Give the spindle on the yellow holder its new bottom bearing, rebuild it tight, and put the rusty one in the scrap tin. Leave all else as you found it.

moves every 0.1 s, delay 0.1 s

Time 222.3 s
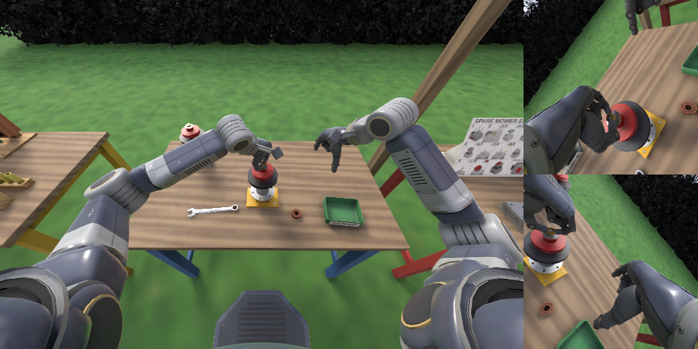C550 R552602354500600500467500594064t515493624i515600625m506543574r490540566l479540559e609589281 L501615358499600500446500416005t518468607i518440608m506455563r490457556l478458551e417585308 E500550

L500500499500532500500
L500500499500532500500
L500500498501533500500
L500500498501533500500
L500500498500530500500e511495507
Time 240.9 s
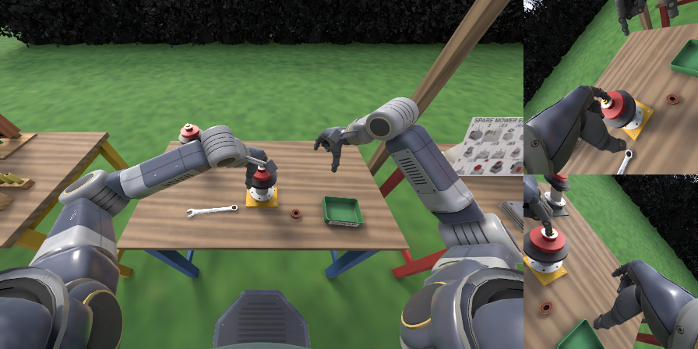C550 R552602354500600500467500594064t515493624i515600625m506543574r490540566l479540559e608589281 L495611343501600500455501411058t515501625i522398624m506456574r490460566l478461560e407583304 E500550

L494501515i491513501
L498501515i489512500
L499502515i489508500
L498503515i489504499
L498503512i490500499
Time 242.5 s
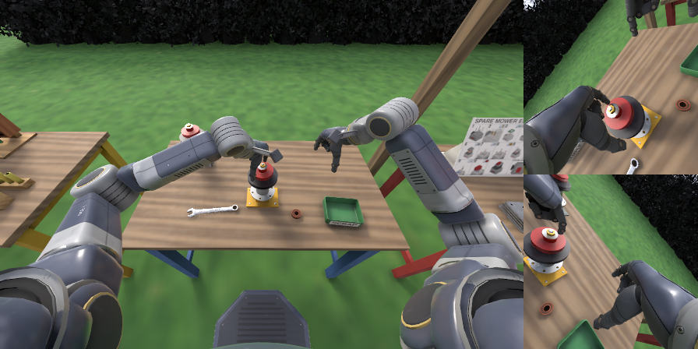C550 R552602354500600500467500594064t515493624i515600625m506543574r490540566l479540559e609589281 L498612351500600500457500410055t515501625i515406625m506456574r490460566l478461560e413582307 E500550

hold
R497514496t500510500i500491500 L499495500t500495499i500507495e500494502
R494529492t500505501i500496501 L500490501t501491494i501512488
R491540489t500512502i500489502m500500498r500500498l500500499 L501491503t500489487i501514483
R490546488t500504500i500497500m500501500r500500501l500499500e493528479 L502495505t501489483i501511487
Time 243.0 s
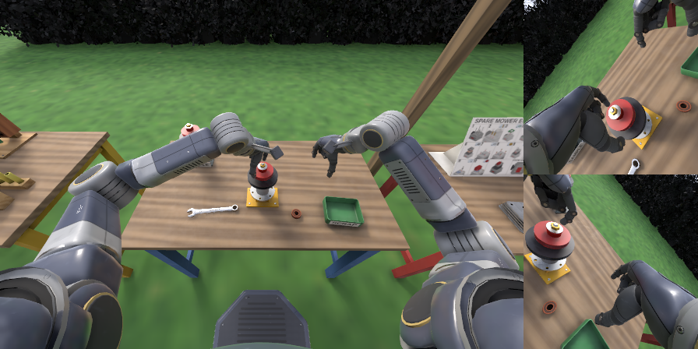C550 R551610352500600500467500594055t515499625i515595626m506543574r490540566l479540559e608594279 L498609352500600500457500410042t515493622i515417617m506456574r490460566l478461560e413580308 E500550

R488544486501503500500t500501499i500498499m500500501r500500501e492526480 L503498507500499500500t501490488i501510494
R487537485500506500500m500500501r500500501l500500501 L503500508t501487494i501510499
R486529484500511500500t500501499i500499499 L502501508500499500500i501505500
R485524484500516500500t500506500i500494500m500500499 L501502507t500496499i500504500
R485521483500518500500t500518500i500483500m500500497r500500497l500500498 L501504504i500502500
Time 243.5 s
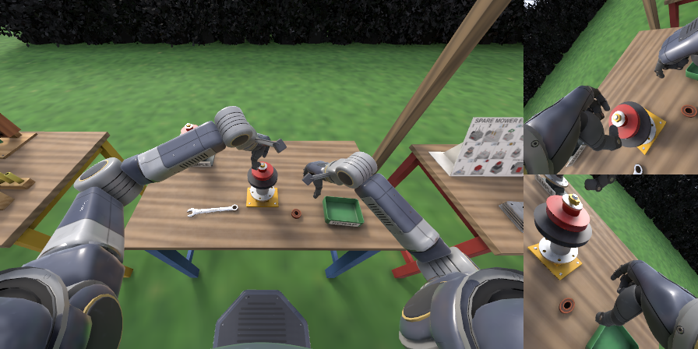C550 R544631345500600500479500598048t515504624i515590625m506544574r490540566l478539560e603608269 L500609357499600500458500409018t517476607i517431608m506456574r490460566l478461560e416578310 E500550

R485519483500518499500t500501500i499500500m500500501r500501500l501500500 L500507502
R487519485500518499500i500505500m500500501r500500501 L500509500t501498500
R490521488500516500500l500500501 L500509499t501500500i500501500
R492528490500510500500t500496500e488512489 L499508499t501497499i501504499m500500499r500500499l501500499
R494534492e494508484 L499508499t500499499i500501499m500500501r499500500l501500500
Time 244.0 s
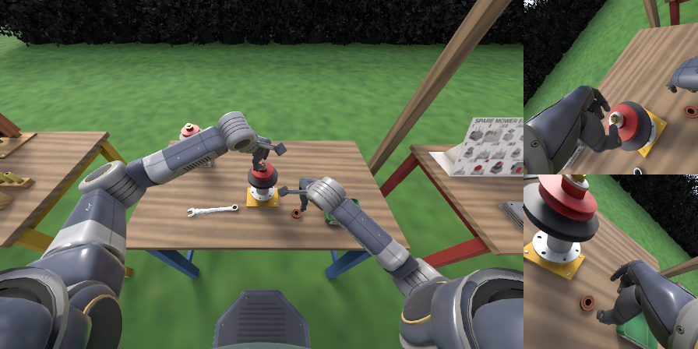C550 R537643338499600500510500599045t515506624i515588626m506544574r490540566l479539560e593618265 L500613358500600500458500409016t517476606i517433608m506456574r490460566l478461560e417581309 E500550

R497533496e497506485 L500505499t500496499i501503499m500500499r500500499l500500499
R499527498 Lt500499501i500498501m500500501r500500501l500500501
R500515499
hold
hold
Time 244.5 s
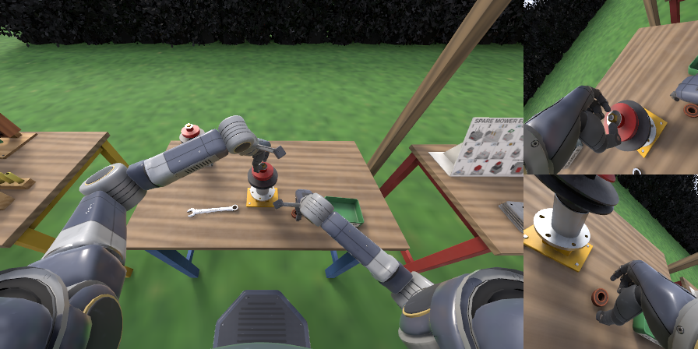C550 R536656336500600500512500599046t515505624i515588626m506544574r490540566l478539560e591622258 L500615358499600500458500409013t517473607i518433608m506456574r490460566l479461560e417582309 E500550

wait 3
L500499498
hold
hold
L500499499
hold
Lt500495500i500505500
L500501499
L500503499i500506500
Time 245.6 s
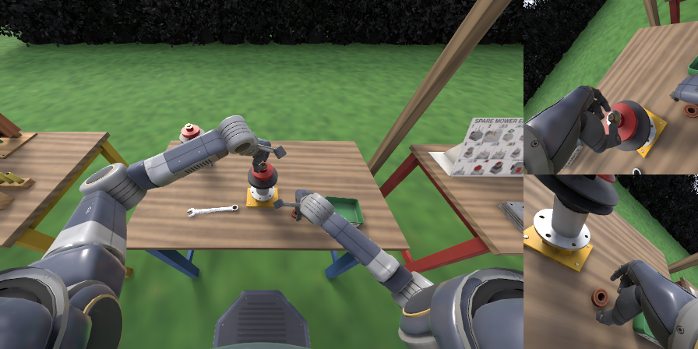C550 R536656336500600500512500599046t515505624i515588626m506544574r490540566l478539560e591622258 L500615358499600500458500409012t517473607i518434608m506456574r490460566l479461560e417582309 E500550

Lt500498500i501506500
Li501506500
Lt500499498i501505497r500500499l500500499
L499500498500499500500t502488493i503513491m500500497r500500497l500500498
Lt503478487i505520484l501500497
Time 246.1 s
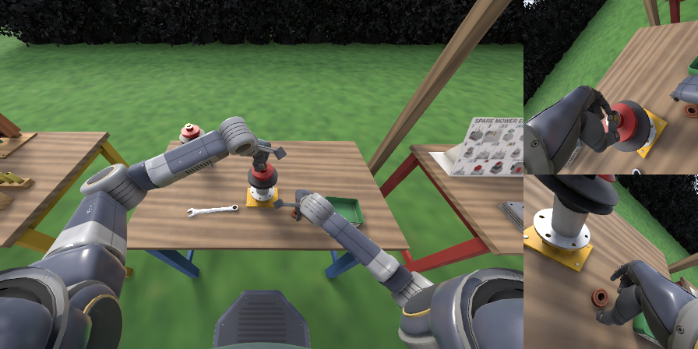C550 R536656336500600500512500599046t515505624i515588626m506544574r490540566l478539560e591622258 L501616358500600500458500409005t517469606i518441608m506456574r490460566l479461559e417582309 E500550

L500500498t503476485i504523482m500500497r500500497
Lt503474484i503525481m500500497r500500497l501499497
Lm500500497r500500497
Lm500500497r500500497l500500498
Lt505475483m500500497r500500497l500500498
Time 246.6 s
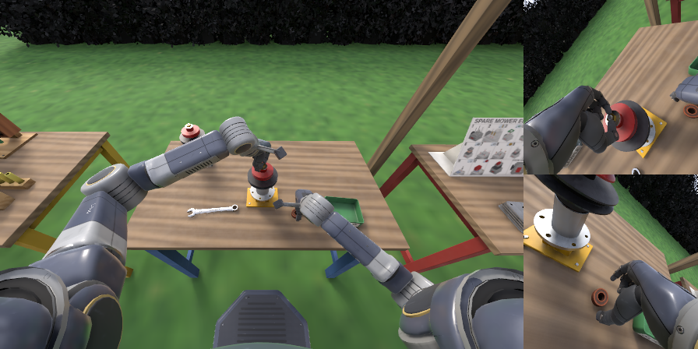C550 R536656336500600500512500599046t515505624i515588626m506544574r490540566l478539560e591622258 L501616358500600500459500409004t517467607i519440609m506456569r490460561l479460555e417582309 E500550

R500501499t500504500i500497500 L499501499500501500500
R500509500t500512500i500489500 L499500499500508500500m500500497r500499497l500499498
R500516500 L500500499500515500500e491499496
R500517500t500511500i500489500 L500501499501518499500i506526480m500500497l500499498
R500515499t500509500i500488500 L500501499501519499500
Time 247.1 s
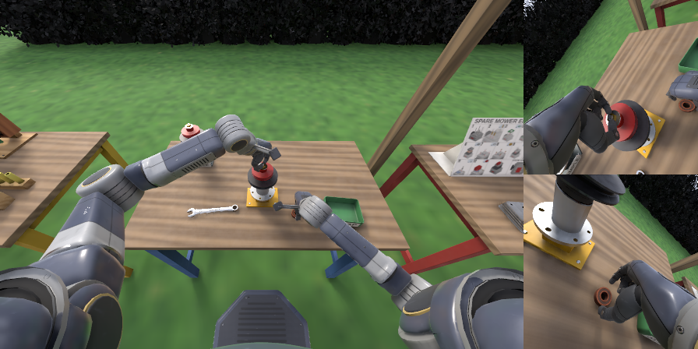C550 R536661336500600500512500599031t515515625i515578626m506544574r490540566l478539560e591622257 L501616358500600500446500416004t518467607i518440609m506456565r490459557l479459552e415582308 E500550

R500509499t500508500i500487500 L501501499500519500500m500499498r499499499l500499499
Rt500496500i500486500 L501501499500519500500
Rt500504499i500494498r500500499 L501501499500519500500
Rt501516496i502486495m500500497r500500497l501500498 L501501499500519500500r500498499
Rt502529493i503482493 L501501499500519500500e501499501
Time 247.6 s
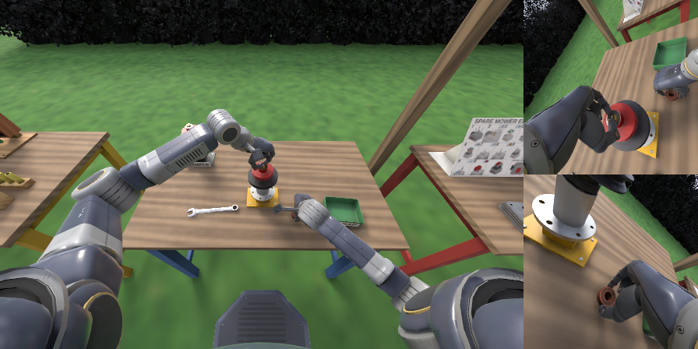C550 R536664337500600500512500599024t515517625i515567626m506544574r490540566l478539560e590623256 L501616358500600500420500440005t518467607i518440609m506455563r490458556l478458551e413583307 E500550

R501500499t502529492i503479492m500500497r500500497l501500497 L501501499500520500500
Ri504476492m500500497r500500497 L501501499501520500500
Ri504475492m500500497r500500497l501500497 L501501499501519500500
Rm500500497r500500497 L501501499500519500500
Rm500500497r500500497l500500498 L501501499500519500500
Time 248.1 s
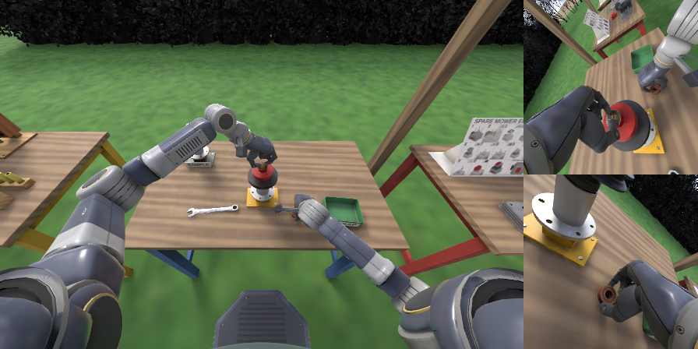C550 R536664337500600500512500599021t515521624i515569625m506544569r490540561l479539555e590623256 L501616358500600500404500471005t518467607i518440609m506455563r490457556l478458551e415583308 E500550

Rm500500497l500500498 L501500498500520500500
Rm500500497r500501497l500500498 L501500498500520500500
L501501498500519500500
Rm500501497l500501499 L501501498500519500500e514493508
L501500498500520500500
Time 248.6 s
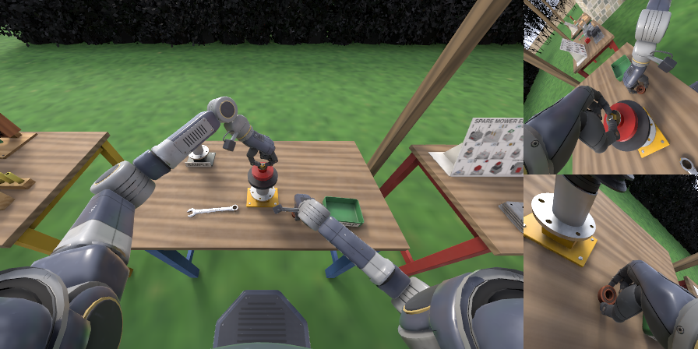C550 R536664336500600500512500599021t515521624i514569625m506544565r490541557l479539552e590623255 L501616358500600500400500506005t519467607i518440609m506455563r490457556l478458551e421582310 E500550

Rr499501499l500501499 L501500498500518500500
L501500498500512500500
hold
Rr500502499l500501499
hold
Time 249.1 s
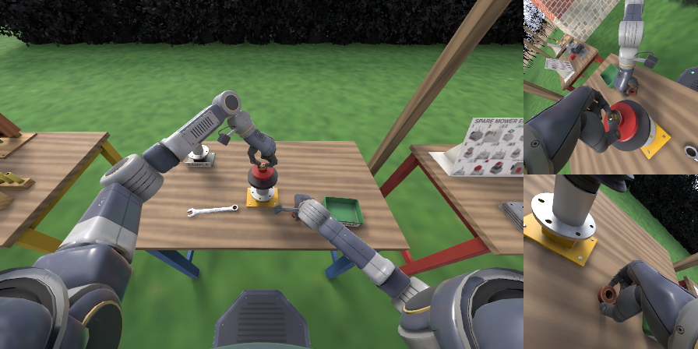C550 R536664336500600500512500599021t515521624i514569625m506545563r490542556l478541551e590623255 L501616358500600500404500527005t520467607i518440609m506455563r490457556l478458551e426579313 E500550

R500497499 Lt500480489i505521485
R500484499 Lt500493497i502508496
R501468499 L501499498t500501500i500499500
R506456499e507493515 Lt500502500i500498500
R514453500e512489515 L500499498500497500500t500504501i499496500
R530464501e517488501 L499499498500482500500t500504500i499495500
